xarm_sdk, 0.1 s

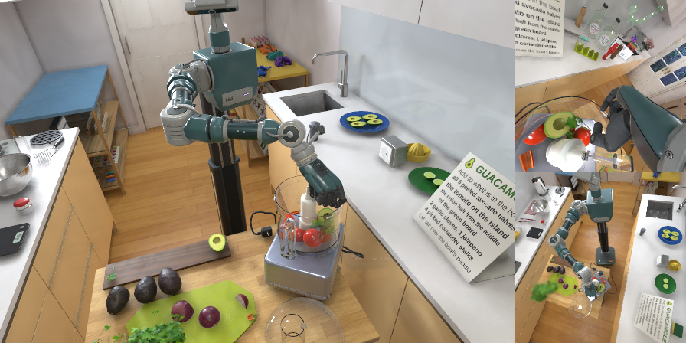R 707 -39 283, 1 0 -100, 97 25 1, 13, tips 17 27 106, 18 66 108, 7 42 70, -10 40 60, -22 40 55. Base. Camera 1235 -526 886, -73 39 -56, 51 86 -7
arm.set_servo_cartesian([707.0, -38.9, 282.6, 179.6, 0.4, 104.6])
arm.set_gripper_position(111)
arm.move_thumb(17.3, 26.8, 106.5)
arm.move_index(17.5, 66.2, 108.0)
arm.move_middle(6.7, 42.3, 70.0)
arm.move_ring(-9.9, 40.2, 60.5)
arm.move_little(-21.6, 39.6, 55.4)
base.move(0.0, 0.0, 0.0)

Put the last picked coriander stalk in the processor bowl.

arm.set_servo_cartesian([706.5, -38.6, 283.3, 179.7, 0.4, 104.6])
arm.set_gripper_position(113)
arm.move_thumb(17.2, 26.2, 106.3)
arm.move_index(17.5, 66.4, 107.9)
arm.move_middle(5.8, 43.3, 72.9)
arm.move_ring(-10.0, 40.5, 64.4)
arm.move_little(-21.5, 39.6, 56.8)
